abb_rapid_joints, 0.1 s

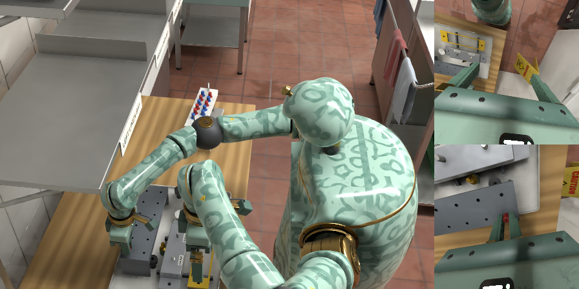R joints 93 -9 -100 46 123 -97 84, 554 50 97, 1 0 -100, 0 100 0, 12. L joints 158 53 -120 126 165 -108 98, 323 231 352, 0 0 -100, 0 100 0, 110. Torso joints 352. Base. Camera 233 870 1221, 7 -75 -66, -99 -11 2
T_ROB_R: MoveAbsJ [92.9,-8.9,-100.1,45.6,123.2,-96.5,83.9], vmax, fine, tool0;
T_ROB_R: g_MoveTo 11.7;
T_ROB_L: MoveAbsJ [157.7,53.1,-120.3,126.2,164.5,-108.4,97.8], vmax, fine, tool0;
T_ROB_L: g_MoveTo 110.0;
Set_torso [351.6];
Set_base [0.0,0.0,0.0];

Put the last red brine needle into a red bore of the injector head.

T_ROB_R: MoveAbsJ [95.6,-8.2,-98.9,47.4,125.6,-99.4,85.9], vmax, fine, tool0;
T_ROB_R: g_MoveTo 8.7;
Set_base [-0.1,-0.2,0.0];
